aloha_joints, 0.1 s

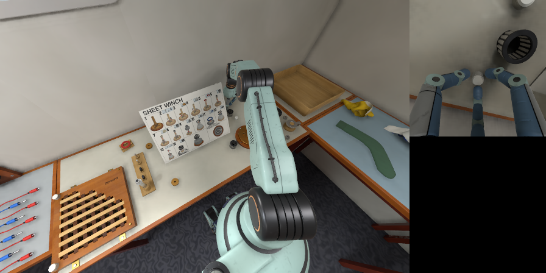R joints 27 61 51 5 61 -110, 583 -306 18, 0 1 -100, 16 99 1, 32, tips 0 -24 146, 21 11 147, -21 12 147. Torso joints 276. Base. Camera 35 176 693, 48 -27 -83, -48 -88 0
[0.469, 1.064, 0.897, 0.080, 1.060, -1.916, 0.22, 0.000, -0.024, 0.146, 0.021, 0.011, 0.147, -0.021, 0.012, 0.147, 0.276, 0.000, 0.000, 0.000]

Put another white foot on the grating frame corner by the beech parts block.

[0.469, 1.069, 0.894, 0.081, 1.056, -1.916, 0.15, 0.000, -0.019, 0.146, 0.016, 0.009, 0.147, -0.017, 0.010, 0.147, 0.276, 0.000, 0.000, 0.000]
